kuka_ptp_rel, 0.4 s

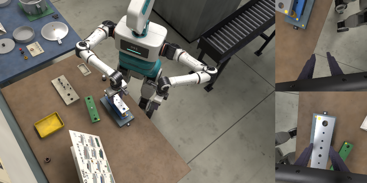R joints 104 7 -91 79 -76 93 12, 462 19 154, -1 -1 -100, 87 -50 0, 56. L joints 121 60 -105 113 -71 96 -40, 401 281 181, 0 0 -100, -100 1 0, 40. Torso joints 355. Base. Camera 1100 339 1453, -50 -14 -86, -39 92 7

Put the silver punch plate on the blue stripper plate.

R: PTP_REL {A1 -0.48, A2 -0.57, A3 -0.27, A4 -0.51, A5 -0.39, A6 -0.39, A7 -0.02}
R: GRIP(43.9)
L: PTP_REL {A1 -0.04, A2 0.05, A3 -0.02, A4 -0.05, A5 -0.03, A6 -0.02, A7 -0.10}
